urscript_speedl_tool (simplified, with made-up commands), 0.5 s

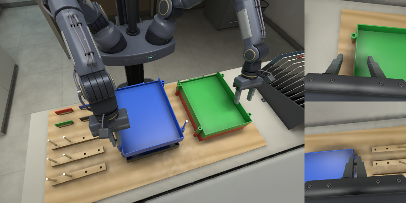R -107 531 166, 9 94 -33, -96 0 -28, 6. L 446 622 401, 12 91 -41, -96 0 -28, 60. Base. Camera 749, 2 85 52, 100 -3 0

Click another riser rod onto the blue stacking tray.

right: speedl(in_tool([-0.003, 0.002, 0.009, 0.00, 0.01, 0.00]), a=5)
right: rq_move(184)
left: speedl(in_tool([0.000, 0.000, 0.000, 0.00, 0.00, 0.00]), a=5)
left: rq_move(116)
set_base([0.000, 0.000, 0.000])
